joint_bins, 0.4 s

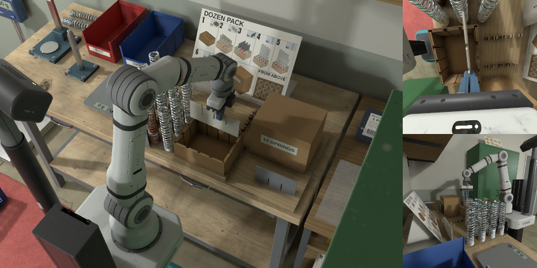R joints 12 9 113 3 58 -103, 484 -94 189, 1 6 -100, 100 0 1, 2. Torso joints 514. Base. Camera -397 -576 1300, 54 34 -77, 49 -87 -5

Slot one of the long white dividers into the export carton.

130 121 137 128 126 126 0 128 128 128 128
